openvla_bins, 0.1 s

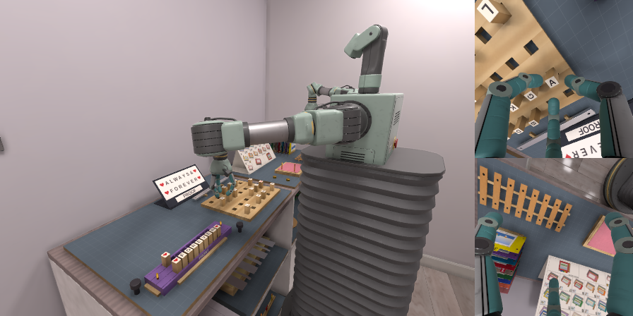R 518 -239 1542, 2 96 28, -64 23 -73, 142, tips 0 -82 147, 71 41 147, -71 41 147. L -67 145 926, 2 96 28, -63 23 -75, 36, tips 0 26 147, 23 -13 146, -23 -13 146. Base. Camera 492, -2 -96 -28

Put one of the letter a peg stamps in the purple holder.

128 128 128 128 128 128 255 128 128 128 128 128 128 128 128 128 128 128 128 129 127 128 65 128 128 128 128 128 128 128 128 128 128 128 128
